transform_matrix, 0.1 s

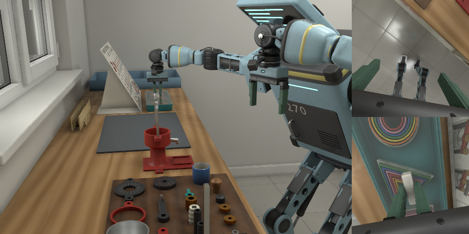R 293 -837 903, 0 -2 -100, 90 -44 1, 16. L 420 100 1051, 0 0 -100, 0 -100 0, 110. Base. Camera 1206 879 1328, -49 -83 -28, -86 52 -2
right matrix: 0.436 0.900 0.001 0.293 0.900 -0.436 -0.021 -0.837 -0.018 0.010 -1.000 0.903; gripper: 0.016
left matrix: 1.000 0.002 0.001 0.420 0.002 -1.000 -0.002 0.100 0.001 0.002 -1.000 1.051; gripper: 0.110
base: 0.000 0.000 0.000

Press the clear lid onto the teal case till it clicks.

right matrix: 0.437 0.900 0.000 0.293 0.899 -0.437 -0.012 -0.837 -0.011 0.005 -1.000 0.886; gripper: 0.009
left matrix: 1.000 0.002 0.000 0.421 0.002 -1.000 -0.001 0.099 0.000 0.001 -1.000 1.051
base: 0.000 0.000 0.001
